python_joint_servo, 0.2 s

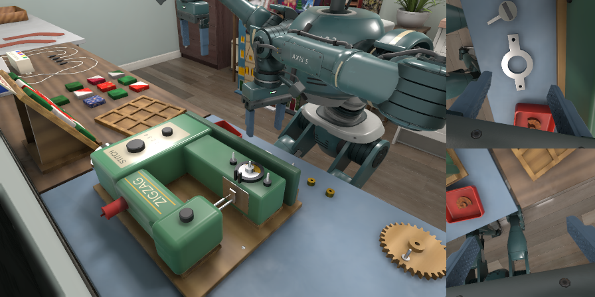R joints 145 54 -113 114 -53 98 -123, 347 -230 237, 0 0 -100, 0 -100 0, 110. L joints 106 34 -90 125 106 -90 -7, 323 84 103, 0 0 -100, 99 -15 0, 70. Torso joints 257. Base. Camera 723 543 471, -42 -69 -58, -85 53 -1
right.servo_j([2.525, 0.935, -1.976, 1.990, -0.925, 1.716, -2.153])
right.gripper.move(0.110)
left.servo_j([1.845, 0.587, -1.562, 2.177, 1.848, -1.575, -0.126])
left.gripper.move(0.070)
torso.move(0.257)
base.move(0.000, 0.000, 0.000)

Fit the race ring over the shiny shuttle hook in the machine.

right.servo_j([2.525, 0.936, -1.976, 1.992, -0.925, 1.716, -2.153])
left.servo_j([1.737, 0.569, -1.614, 2.218, 1.708, -1.526, -0.398])
